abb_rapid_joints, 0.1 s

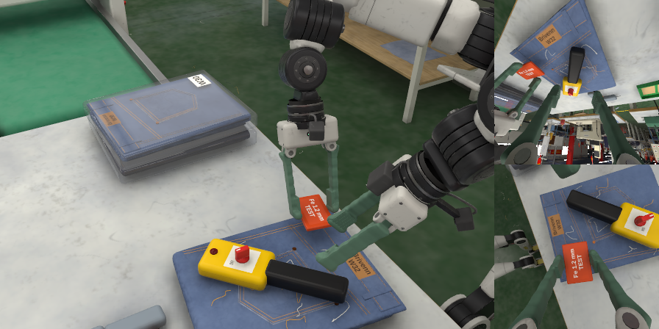R joints 147 51 -101 115 -65 19 84, 562 -218 95, 9 39 -91, 97 -23 -1, 54. L joints 142 12 -84 99 -70 -7 -48, 631 -69 173, 40 -42 -81, 72 69 0, 68. Torso joints 301. Camera 1006 360 726, -38 -71 -60, -88 47 0
T_ROB_R: MoveAbsJ [146.9,50.5,-100.7,114.6,-65.3,19.1,83.6], vmax, fine, tool0;
T_ROB_R: g_MoveTo 53.5;
T_ROB_L: MoveAbsJ [141.7,12.3,-84.1,99.0,-70.1,-7.1,-47.5], vmax, fine, tool0;
T_ROB_L: g_MoveTo 68.1;
Set_torso [300.7];

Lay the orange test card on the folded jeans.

T_ROB_R: MoveAbsJ [145.1,46.5,-101.1,112.6,-62.9,17.9,83.4], vmax, fine, tool0;
T_ROB_R: g_MoveTo 43.8;
T_ROB_L: MoveAbsJ [141.7,12.2,-84.1,99.0,-70.1,-7.2,-47.5], vmax, fine, tool0;
